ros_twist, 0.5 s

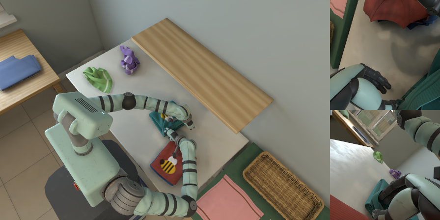R 446 -39 47, 3 40 -92, 7 91 40, 22, tips 13 23 104, 18 57 105, 3 57 105. L 593 -56 45, 35 44 -83, -10 89 44, 22, tips 13 -22 104, 18 -56 105, 4 -57 106. Base. Camera 65 -451 1276, 34 39 -86, 76 -65 0

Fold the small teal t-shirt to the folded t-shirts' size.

right_twist: {linear: {x: -0.005, y: -0.029, z: 0.038}, angular: {x: -0.14, y: 0.01, z: 0.01}}
right_gripper: {position: 0.023}
right_thumb: {thumb_x: 0.000, thumb_y: 0.000, thumb_z: 0.000}
right_index: {index_x: 0.000, index_y: 0.000, index_z: 0.000}
right_middle: {middle_x: 0.000, middle_y: 0.000, middle_z: 0.000}
left_twist: {linear: {x: -0.005, y: -0.029, z: 0.038}, angular: {x: -0.16, y: 0.00, z: -0.06}}
left_gripper: {position: 0.022}
left_thumb: {thumb_x: 0.000, thumb_y: 0.000, thumb_z: 0.000}
left_index: {index_x: 0.000, index_y: 0.000, index_z: 0.000}
left_middle: {middle_x: 0.000, middle_y: 0.000, middle_z: 0.000}
cmd_vel: {linear: {x: 0.000, y: 0.000}, angular: {z: 0.000}}
